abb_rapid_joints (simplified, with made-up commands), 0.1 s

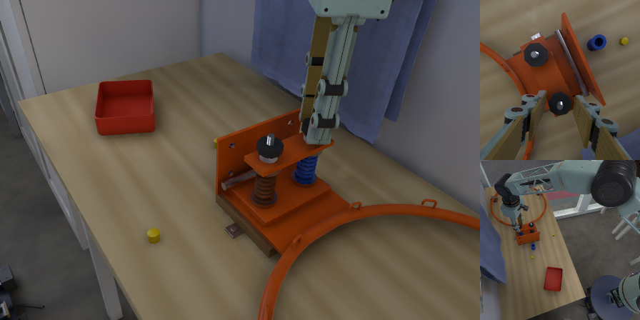R joints -49 58 62 0 60 -7, 690 757 162, 0 0 -100, -83 56 0, 47. Torso joints 160. Camera 1007 358 465, -61 50 -62, 60 80 5
MoveAbsJ [-49.0,57.8,62.3,-0.2,59.8,-6.9], v10, fine, tool0;
g_MoveTo 47.3;
Set_torso [160.0];

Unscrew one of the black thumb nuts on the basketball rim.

MoveAbsJ [-48.9,57.9,62.0,0.0,60.3,12.9], v20, fine, tool0;
